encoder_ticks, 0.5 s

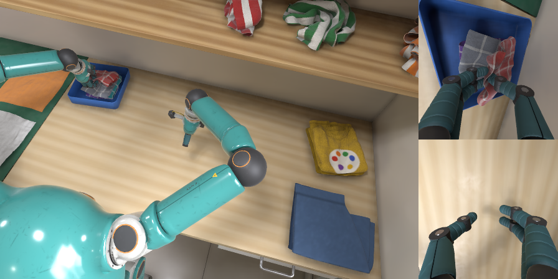R joints 143 81 -118 106 117 -66 40, 507 -242 915, 3 14 -99, 100 5 4, 39, tips 0 -29 146, 12 28 147, -12 27 146. L joints 126 62 -106 80 88 -55 -125, 703 240 874, 44 4 -90, 89 9 44, 0, tips 0 6 142, 12 -7 144, -12 -7 144. Torso joints 379. Base. Camera -62 -414 1842, 53 8 -84, 24 -97 6
3680,2966,710,3255,3379,1293,2499,39,0,-29,146,12,28,147,-12,27,146,3476,2753,847,2962,3050,1419,622,0,0,6,142,12,-7,144,-12,-7,144,379,0,0,2048

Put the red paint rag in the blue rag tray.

3680,2966,710,3255,3379,1293,2499,39,0,-29,146,12,28,147,-12,27,146,3462,2749,853,2958,3082,1397,602,0,0,-14,129,12,10,135,-12,11,135,379,0,0,2048
